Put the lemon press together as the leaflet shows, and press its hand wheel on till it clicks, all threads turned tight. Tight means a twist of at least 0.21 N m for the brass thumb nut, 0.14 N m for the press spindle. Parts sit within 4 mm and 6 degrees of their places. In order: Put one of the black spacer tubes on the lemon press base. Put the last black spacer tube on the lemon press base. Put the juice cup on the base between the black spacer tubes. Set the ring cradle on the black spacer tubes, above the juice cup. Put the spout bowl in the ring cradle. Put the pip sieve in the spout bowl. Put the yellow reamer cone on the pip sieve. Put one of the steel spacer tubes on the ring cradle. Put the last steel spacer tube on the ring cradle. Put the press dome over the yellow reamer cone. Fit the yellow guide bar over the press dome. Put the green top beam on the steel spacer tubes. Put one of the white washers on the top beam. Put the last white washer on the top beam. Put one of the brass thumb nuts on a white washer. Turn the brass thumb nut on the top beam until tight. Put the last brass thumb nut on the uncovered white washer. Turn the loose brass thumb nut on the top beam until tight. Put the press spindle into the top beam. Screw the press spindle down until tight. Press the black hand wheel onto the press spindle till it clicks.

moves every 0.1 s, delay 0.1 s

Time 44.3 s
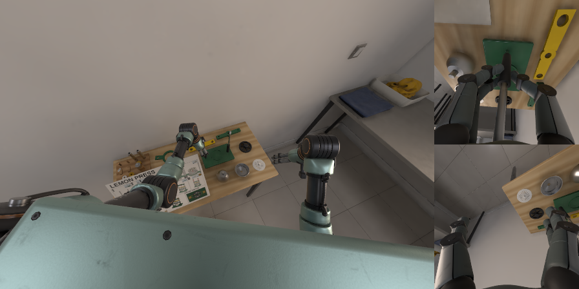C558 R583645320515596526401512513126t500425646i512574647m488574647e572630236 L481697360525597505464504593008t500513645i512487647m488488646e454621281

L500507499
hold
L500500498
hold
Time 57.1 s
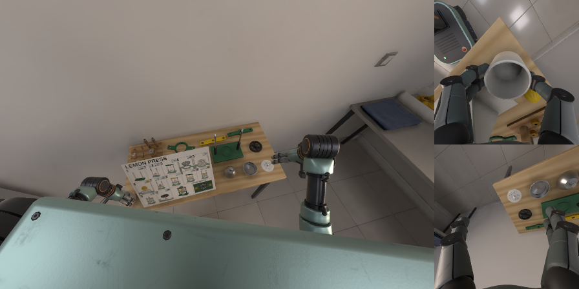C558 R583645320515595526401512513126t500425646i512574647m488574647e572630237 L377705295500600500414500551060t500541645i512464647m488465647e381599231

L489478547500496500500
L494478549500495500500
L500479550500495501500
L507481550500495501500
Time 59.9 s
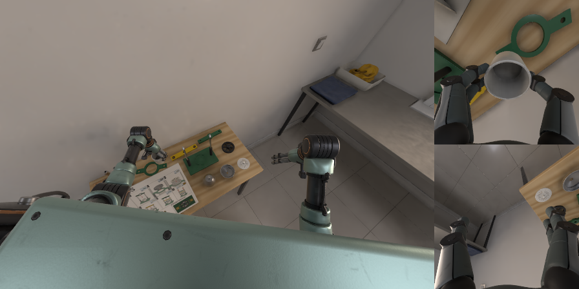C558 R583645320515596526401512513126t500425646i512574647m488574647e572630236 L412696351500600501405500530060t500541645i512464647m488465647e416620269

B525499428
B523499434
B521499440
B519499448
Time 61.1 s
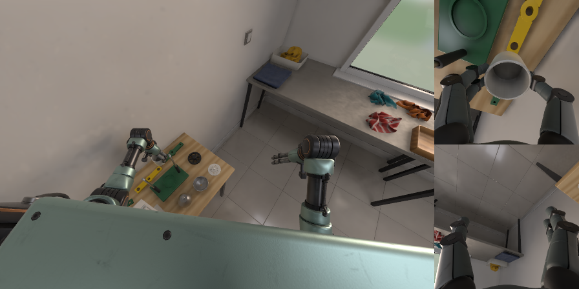C558 R583645320515596526401512513126t500425646i512574647m488574647e572630236 L413695348500600501404500529060t500541645i512464647m488465647e417621269

L511487464500495500500
L513492471500496499500
L517500479500496499500
L523508483499496500500
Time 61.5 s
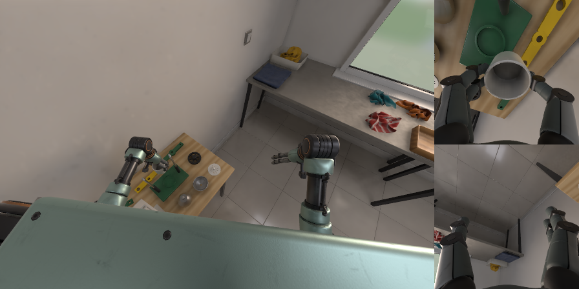C558 R583645320515596526401512513126t500425646i512574647m488574647e572630236 L419692333500600501403500523060t500541645i512464647m488465647e413624254

L527515482499496500500
L520518481500496500500
L510519481
L501520484500499500500
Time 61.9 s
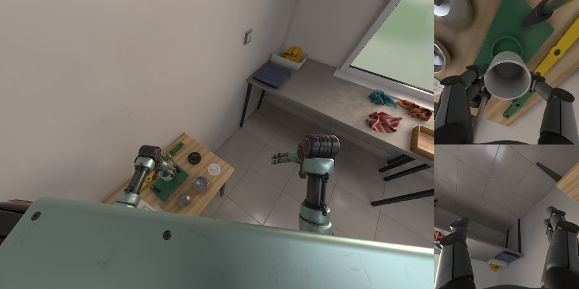C558 R583645320514596526401512513126t500425646i512574647m488574647e571630236 L429699325500600500401500517060t500541645i512464647m488465647e420627247

L496520489
L496512494
hold
hold
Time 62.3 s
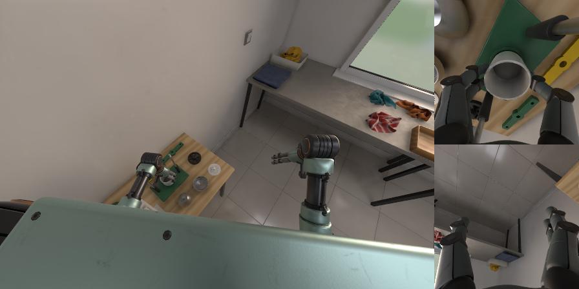C558 R583645320515596526401512513126t500425646i512574647m488574647e572630236 L428706321500600500401500516060t500541645i512464647m488465647e422628244

hold
hold
L500499499
hold
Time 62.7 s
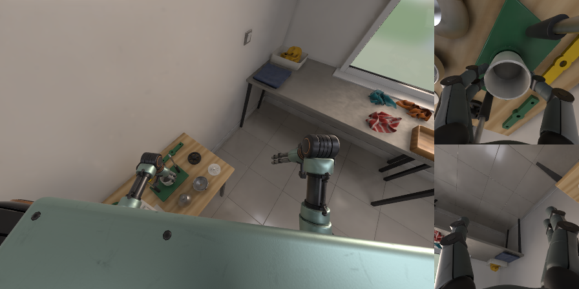C558 R583645320515596526401512513126t500425646i512574647m488574647e572630236 L428705321500600500401500516060t500541645i512464647m488465647e422628244

hold
L500499500
hold
L500499500
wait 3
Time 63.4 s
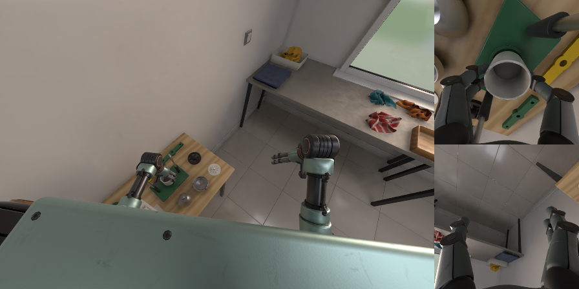C558 R583645320515596526401512513126t500425646i512574647m488574647e572630236 L428706321500600500401500516060t500541645i512464647m488465647e422628244

L500500499
L500500499499499499500
L501501499
L500503499
L500504498
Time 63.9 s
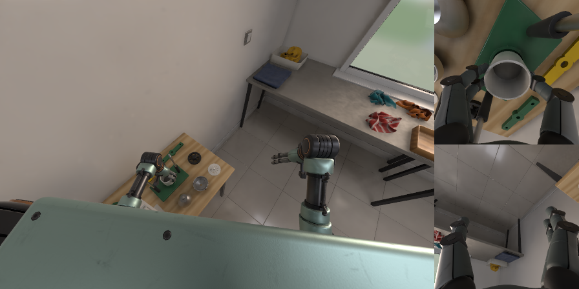C558 R583645320515596526401512513126t500425646i512574647m488574647e572630236 L428706321501600499401501515060t500541645i512464647m488465647e422628245

L500504498
L500504498
L500504499
L500503499
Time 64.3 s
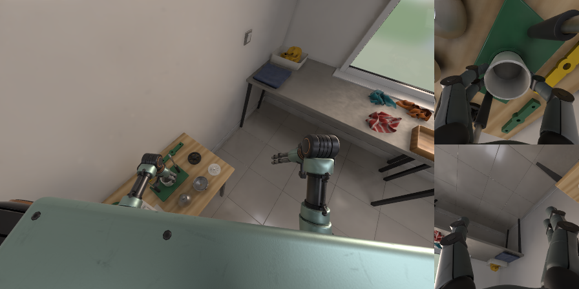C558 R583645320515596526401512513126t500425646i512574647m488574647e572630236 L428709321501600499401501515060t500541645i512464647m488465647e422628245

hold
L500499499
hold
hold
hold
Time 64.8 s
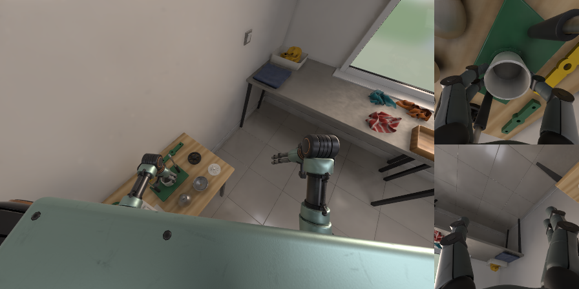C558 R583645320515596526401512513126t500425646i512574647m488574647e572630236 L428709321501600499401501515060t500541645i512464647m488465647e422628245

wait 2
Lt500491499i500507499m500507499
L501499500t500501500i500501500m500501500
Lt500502500i500498500m500498500
Lt500502500i500497500m500497500
L500499499t500503500i500496500m500496500
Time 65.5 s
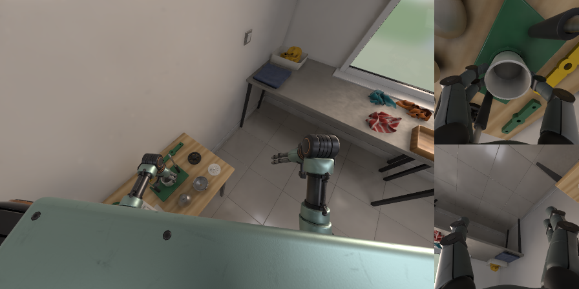C558 R583645320515596526401512513126t500425646i512574647m488574647e572630236 L428709321501600499401501515064t500544645i512462647m488463647e423628245

Lt500507500i500491500m500490500
hold
Lt500502500
hold
hold
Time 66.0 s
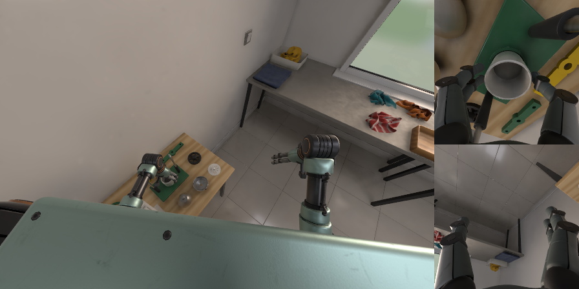C558 R583645320515596526401512513126t500425646i512574647m488574647e572630236 L428709321501600499401501515078t500549645i512454647m488454647e423628245

hold
L500498499
L500490499
L500477499
L500476499
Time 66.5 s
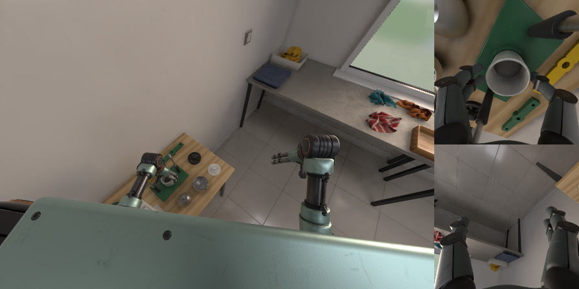C558 R583645320515596526401512513126t500425646i512574647m488574647e572630236 L428706321501600499401501515078t500548645i512453647m488453647e422628245

L500487499
hold
hold
hold
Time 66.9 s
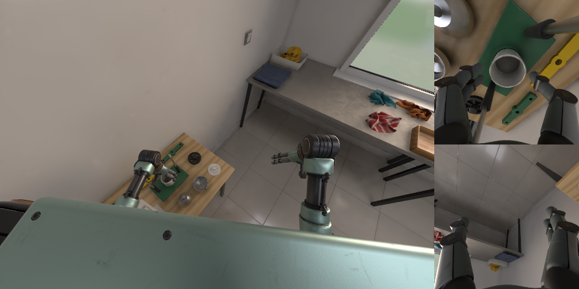C558 R583645320515596526401512513126t500425646i512574647m488574647e572630236 L428701321501600499401501515078t500548645i512453647m488453647e420627244

Lt500501500i500498500m500498500
Lt500508502i500492501m500492501
Lt500515502i500482501m500482501
Lt500523500i500478500m500478500
Lt500516500i500481499m500481499
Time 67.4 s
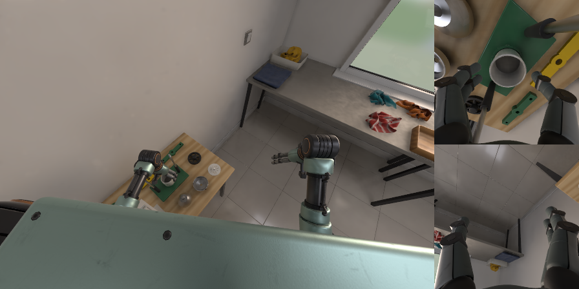C558 R583645320515596526401512513126t500425646i512574647m488574647e572630236 L428701321501600499401501515093t500556647i512446648m488445648e420627244

Lt500511498
Lt500506499i500495499m500495499
Lt500503499
hold
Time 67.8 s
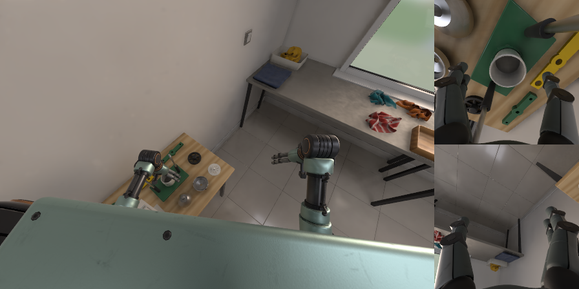C558 R583645320515596526401512513126t500425646i512574647m488574647e572630236 L428701321501600499401501515126t500573646i512427647m488427647e420627244

L498494505t500491500i500508500m500508500
L494484515t500488500i500512500m500512500
L487479520t500489500i500511500m500511500
L480479518t500492499i500510499m500510499
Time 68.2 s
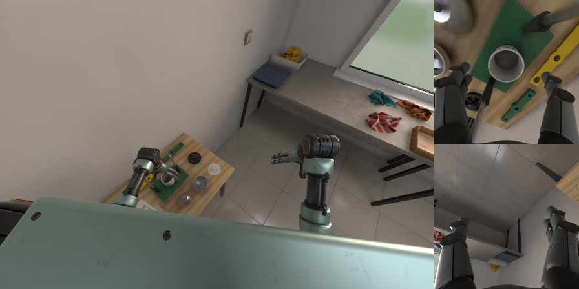C558 R583645320515596526401512513126t500425646i512574647m488574647e572630237 L427698325501600499401501515117t500567646i512434647m488434647e419627247

L471482511t500494499i500511499m500511499
L461485504t500494500i500511500m500511500
L455489496t500494500i500512500m500512500
L451493490t500493500i500513496m500513496
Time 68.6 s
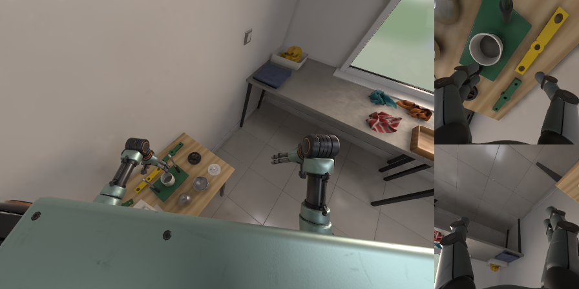C558 R583645320514596526401512513126t500425646i512574647m488574647e572630236 L415690330501600499401501515094t500558646i512447646m488447646e407622251

L451497486t500492499i500512492m500512492
L452499482500498500500t500492500i500513485m500513486
L455501479500492500500t500491498i500511488m500512488
L456503475500484500500t500491494i500511492m500511492
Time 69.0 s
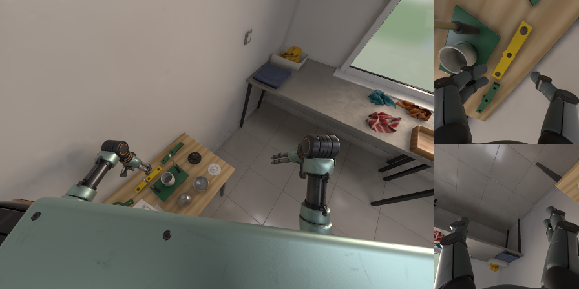C558 R583645320515596526401512513126t500425646i512574647m488574647e572630236 L394689325501600499401501514069t500549645i512463639m488463639e390611248

L459506472500476501500t500491490i500510497m500510496
L461508468500470501500t500489487i500506499m500506499
L466509466501468500500t500489489i500505499m500506499
L470511463501466500500t500491494i500504500m500504500
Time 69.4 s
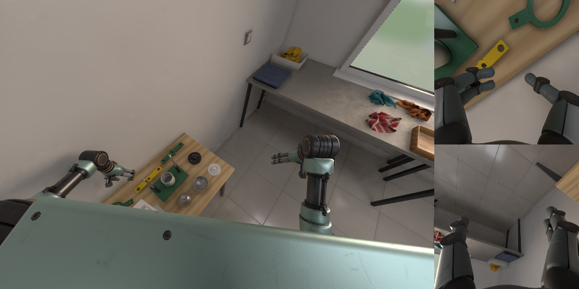C558 R583645320515596526401512513126t500425646i512574647m488574647e572630236 L375692313501600499402500481045t500537636i512475631m488475631e379598242

L476513462500466501500t500493498
L479515460500465501500t500494500
L483516458500465500500t500494500
L487517457500466500500t500495499i500501499
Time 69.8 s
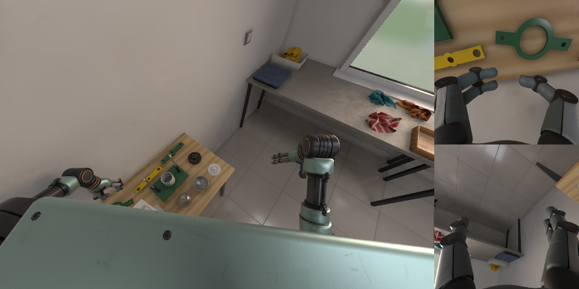C558 R583645320515596526401512513126t500425646i512574647m488574647e572630236 L363698296500600500425500434031t500527630i512479631m488479631e373589236

L489519455500467501500t500494498i500503499m500503499
L492521456500470501500t500500499i500501500m500501500
L494522459500475500500t500500501i500499500m500499500
L497520469500483500500t500501501
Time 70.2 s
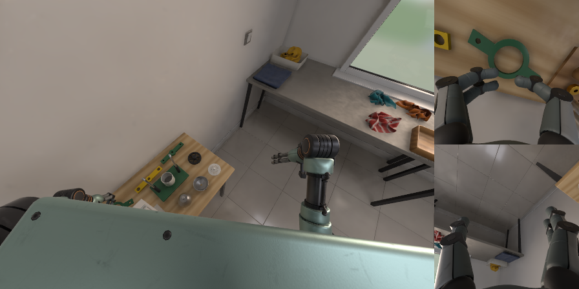C558 R583645320515596526401512513126t500425646i512574647m488574647e572630237 L358707278500600500466500406023t500521628i512481630m488481630e374588229

L499514480500490500500m500499500
L501505491
L501500498
hold
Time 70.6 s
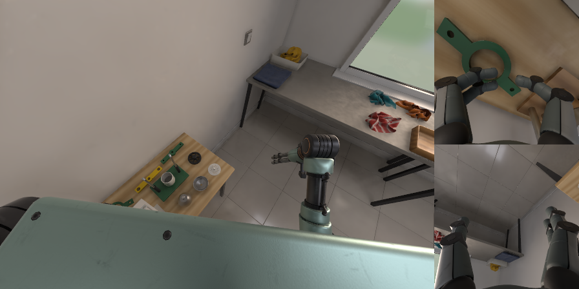C558 R583645320515595526401512513126t500425646i512574647m488574647e572630237 L357713269500600500483500401026t500522629i512479630m488479630e377592225

hold
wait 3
L501498499
hold
hold
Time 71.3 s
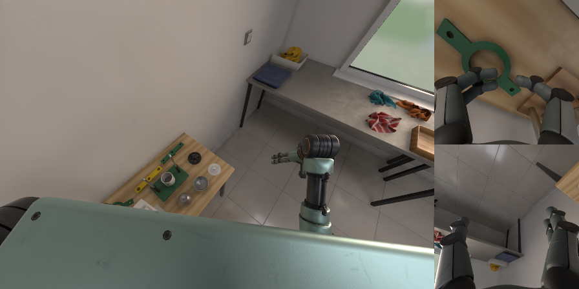C558 R583645320515596526401512513126t500425646i512574647m488574647e572630237 L357713269500600500483500402026t500522629i512479630m488479630e377591225

hold
L501511499
L501523499500499501500
L502524499
L502517499
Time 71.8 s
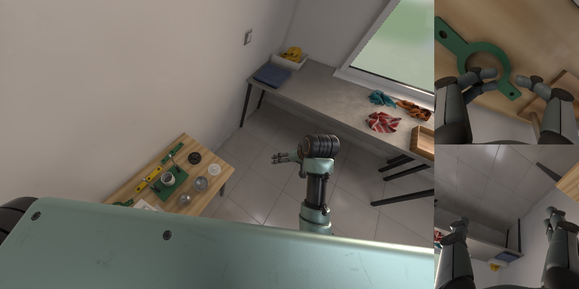C558 R583645320515596526401512513126t500425646i512574647m488574647e572630237 L357718269500600500483500401026t500522629i512479630m488479630e381597225

L501509499
L501502499
L501499499500500500500
hold
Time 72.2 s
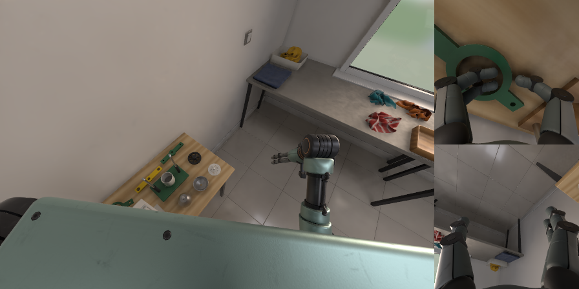C558 R583645320515596526401512513126t500425646i512574647m488574647e572630237 L357724268499600500483500401026t500522629i512479630m488479630e385603227

L500499499
hold
Lt500495500i500504500m500504500
Lm500505500
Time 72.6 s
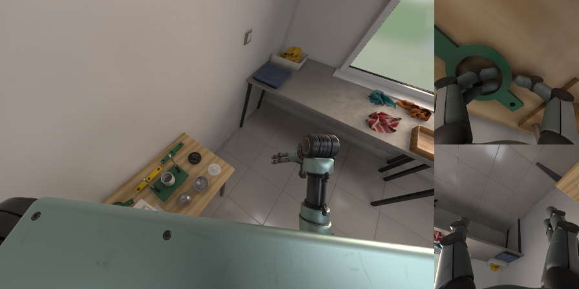C558 R583645320515596526401512513126t500425646i512574647m488574647e572630237 L357724268500600500483500401026t500522629i512479630m488479630e385603227

L500500499t500495500i500505500
Lt500497500i500505500m500505500
Lt500498500i500505500m500505500
L501499499t500498500i500505500m500505500
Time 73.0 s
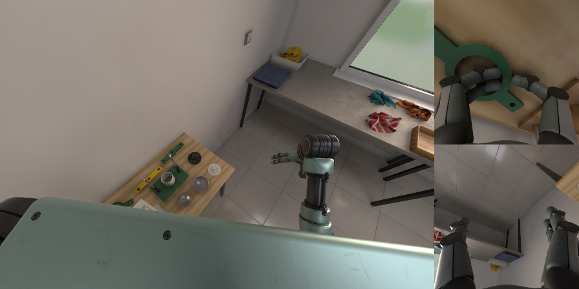C558 R583645320515596526401512513126t500425646i512574647m488574647e572630237 L357724268500600500484500401015t500516630i512484630m488485631e385603227

Lt500497500i500505500m500499500
Lt500498498i500502499m500503499
Lt500489493i500509495m500510495
Lt500482487i500515490m500516490
Lt500486490i500513492m500513492
Lt500485490i500514492m500514492
L500495499t500484490m500515492
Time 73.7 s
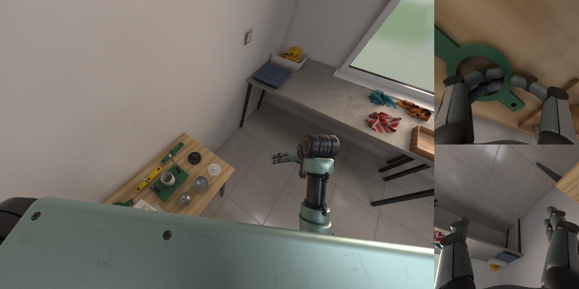C558 R583645320515596526401512513126t500425646i512574647m488574647e572630237 L357724268500600500483500401010t500514629i512487630m488487630e385603227

L501490500i500515492
L506483504i500515491
L514477510
L524472517t500484489i500517489m500517489
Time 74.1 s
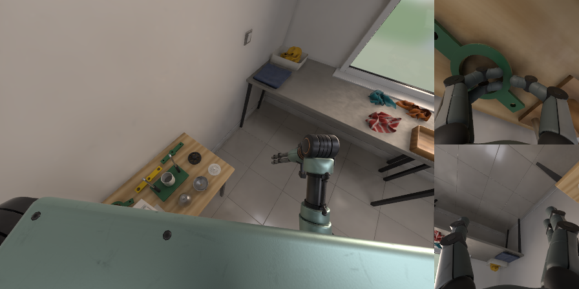C558 R583645320515595526402512513126t500425646i512574647m488574647e572630237 L359719270500600500483500401010t500514629i512487632m488487632e383599226

L532468524t500482487i500519487m500519487
L535466528501499499500t500480486i500520486m500520486
L534467529501498499500
L533468529501496500500
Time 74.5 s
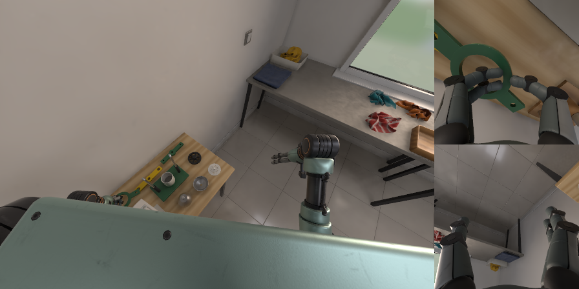C558 R583645320515595526402512513126t500425646i512574647m488574647e572630237 L372705281500600500484500401010t500514629i512487631m488487632e376590226

L532467529502496500500
L531466529502496499500
L530463530502495499500
L526462530502494499500
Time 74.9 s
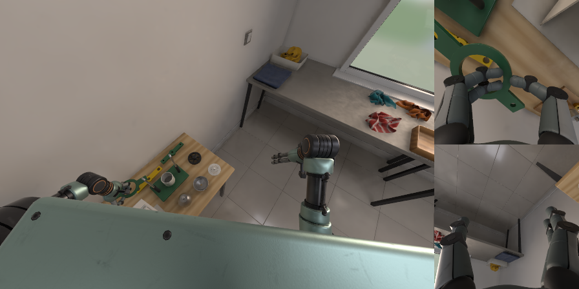C558 R583645320515595526402512513126t500425646i512574647m488574647e572630237 L386691294500600502491502400010t500514629i512487631m488487632e371583232

L523462530502495500500
L522459530502495500500
L523459527502495499500
L528460521503495499500
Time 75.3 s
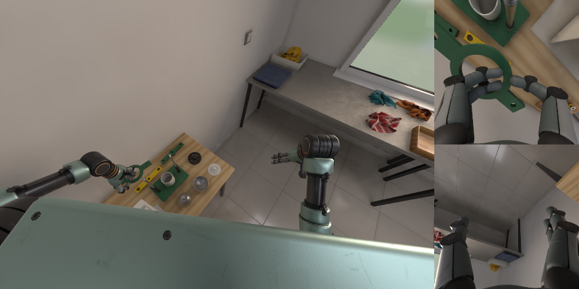C558 R583645320515596526402512513126t500425646i512574647m488574647e572630236 L396674307499600505499505400010t500514629i512487631m488487632e367575242

L535464513502495500500
L542470504502495500500
L547476500502496500500
L546483496502497500500t500481487i500521485m500521485
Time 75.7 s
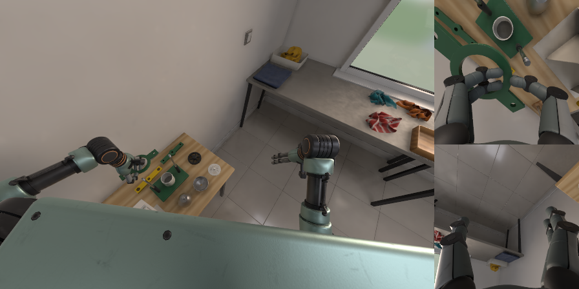C558 R583645320515596526402512513126t500425646i512574647m488574647e572630236 L411660312499600507506507400010t500514629i512487631m488487632e368577245

L542491495502497500500
L531501495
L521509496
L512509497500499500500
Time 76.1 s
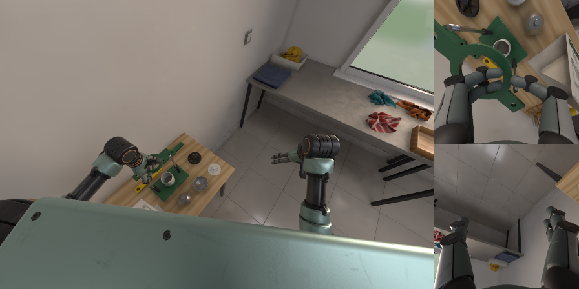C558 R583645320515596526401512513126t500425646i512574647m488574647e572630236 L427658311499600509510509401010t500514629i512487631m488487632e388608238

L504503498
hold
hold
hold
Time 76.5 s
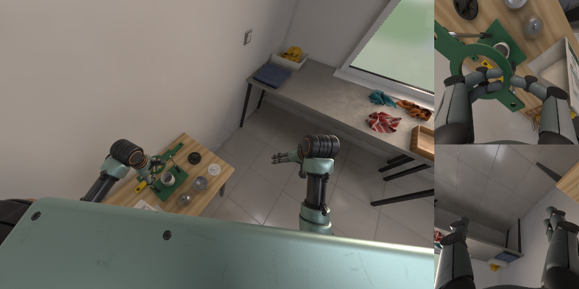C558 R583645320515596526401512513126t500425646i512574647m488574647e572630236 L429660311499600509511509401010t500514629i512487631m488487632e396614235

hold
hold
L501499498501501501500
L500500498501501502500
L500502498501501502500
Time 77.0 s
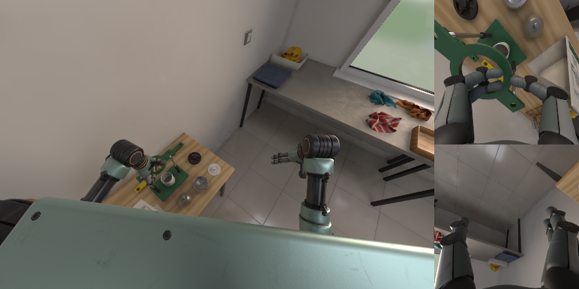C558 R583645320515596526401512513126t500425646i512574647m488574647e572630236 L429660311498600509510509401010t500514629i512487631m488487632e396615235

L500503499
L500504499
L500504499t500481488i500521484
L500504499
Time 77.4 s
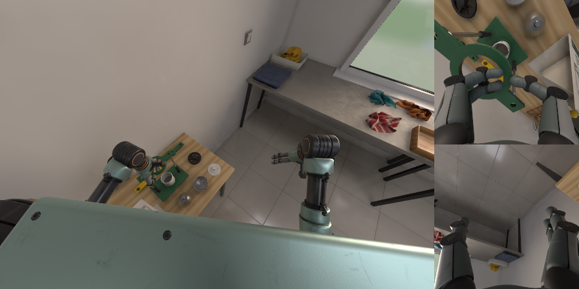C558 R583645320515596526401512513126t500425646i512574647m488574647e572630236 L429662311497599510509510401010t500514629i512487631m488487632e398616234

L501503499
L501503499
L500504499
L500504498
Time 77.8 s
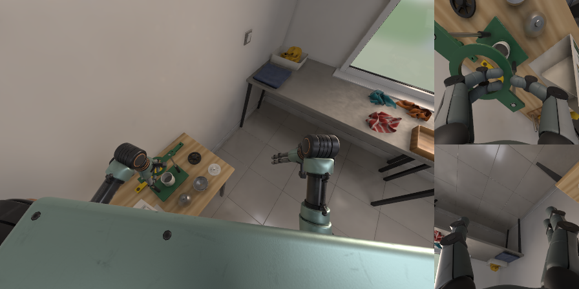C558 R583645320515596526401512513126t500425646i512574647m488574647e572630236 L429665311497599510509510401010t500514629i512487631m488487632e400617233

L501503498
L501503499
L500504499
L500504499
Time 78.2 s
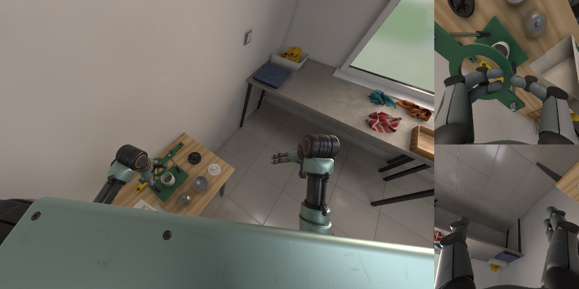C558 R583645320515596526401512513126t500425646i512574647m488574647e572630236 L429667311497599510509510401010t500514629i512487631m488487632e402618232

L501503499
L501502498
hold
hold
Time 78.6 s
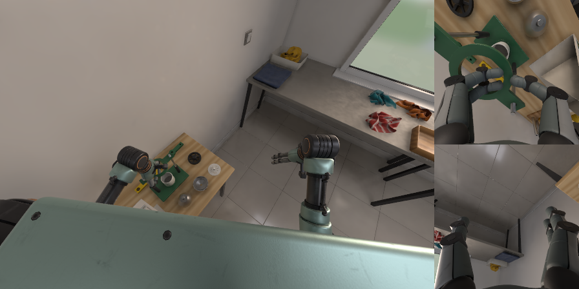C558 R583645320515596526401512513126t500425646i512574647m488574647e572630236 L429669311497599510509510401010t500514629i512487631m488487632e403618231

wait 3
L500499498
hold
hold
L500504498t500479484i500519487m500520487
L500521498
L500536498
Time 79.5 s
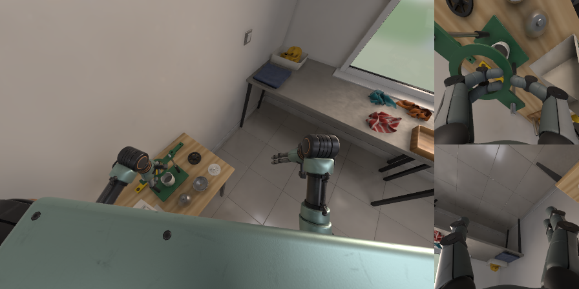C558 R583645320515596526401512513126t500425646i512574647m488574647e572630236 L429670311497599510509510401010t500514629i512487631m488487632e403619230

L501542498
L501543499
L500540499
L500535499
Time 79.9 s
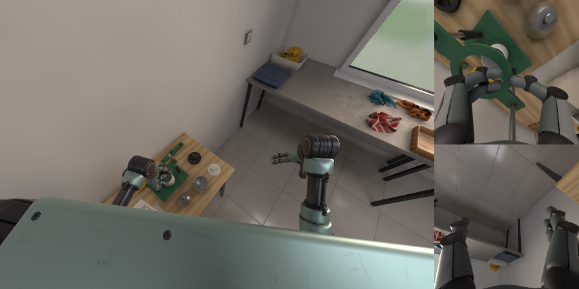C558 R583645320515596526401512513126t500425646i512574647m488574647e572630236 L429687311497600509509510401010t500514629i512487632m488487632e413623228

L500522499
L500511499
hold
L500500498
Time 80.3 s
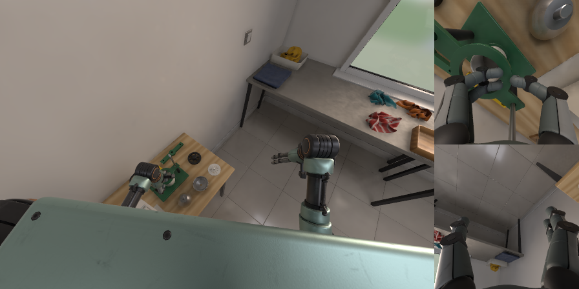C558 R583645320515596526401512513126t500425646i512574647m488574647e572630236 L429698311497599510509510401010t500514629i512487632m488487632e418625228

hold
hold
L500499499
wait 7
Lt500482487i500517489m500517489
Lt500492495i500508496m500508496
L500500499t500501500i500499500m500499500
Lt500502500i500498500m500498500
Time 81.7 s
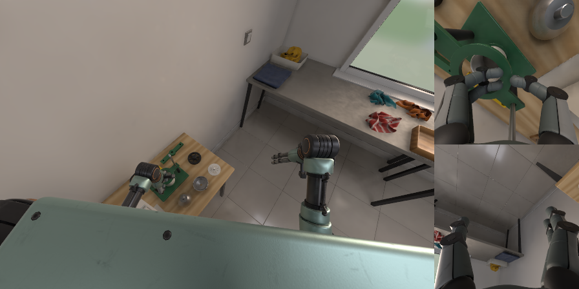C558 R583645320515596526401512513126t500425646i512574647m488574647e572630236 L429698311497599510509510401010t500514629i512487632m488487632e418625228

Lt500503500i500496500m500496500
Lt500504500i500496500m500496500
Lt500508500i500493499m500492499
Lt500506500i500495499m500494499
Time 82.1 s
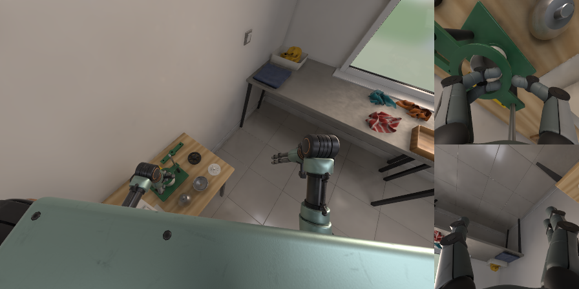C558 R583645320515596526401512513126t500425646i512574647m488574647e572630236 L429699311497599510509510401016t500517629i512484632m488484632e418625228

Lm500497499
hold
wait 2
L500497499
L500490499
